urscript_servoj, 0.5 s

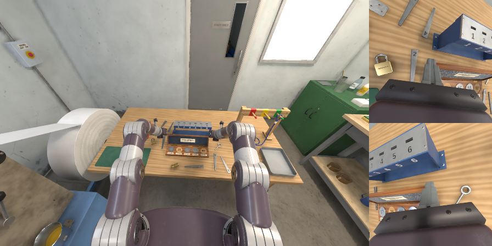R joints 6 69 0 74 80 17 103, 684 -184 948, 55 23 -80, 2 -96 -27, 0. L joints 6 74 -6 72 71 20 111, 693 182 948, 54 -27 -80, -7 -96 28, 0. Torso joints 821. Base. Camera 29 3 1703, 73 3 -69, 4 -100 0
servoj([0.0964, 1.2088, 0.0006, 1.2930, 1.4031, 0.2956, 1.8041]) # right
rq_move(255) # right
servoj([0.1041, 1.2924, -0.1040, 1.2630, 1.2330, 0.3510, 1.9352]) # left
rq_move(255) # left
set_torso([0.821])
set_base([0.000, 0.000, 0.0000])

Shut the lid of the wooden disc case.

servoj([0.1027, 0.8887, 0.4844, 1.2972, 2.2829, 0.4283, 0.8707]) # right
servoj([0.1208, 1.0278, 0.2270, 1.4124, 2.1607, 0.4559, 0.9341]) # left
set_base([0.000, 0.000, -0.0004])
